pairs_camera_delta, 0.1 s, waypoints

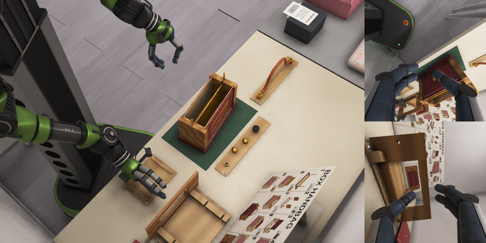R -66 207 1219, 76 52 -39, -7 -53 -85, 38, tips 0 -28 146, 12 27 146, -12 27 146. L -48 -203 1377, 20 69 70, 97 -23 -5, 28, tips 0 23 145, 12 -22 146, -12 -22 146. Base. Camera 2039, -4 -50 -86

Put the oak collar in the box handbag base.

R: position x=+0 y=-1 z=+0 rotation rx=-0.6 ry=-0.7 rz=-0.3 thumb thumb_x=+0 thumb_y=+0 thumb_z=+0 index index_x=+0 index_y=+0 index_z=+1 middle middle_x=+0 middle_y=+0 middle_z=+1 | L: position x=+0 y=+0 z=+0 rotation rx=+0.2 ry=+0.2 rz=+0.4 grip=+1 thumb thumb_x=+0 thumb_y=-1 thumb_z=+0 index index_x=+0 index_y=+0 index_z=+0 middle middle_x=+0 middle_y=+0 middle_z=+0 | base forward=+0 left=+0 turn_left=+0.0
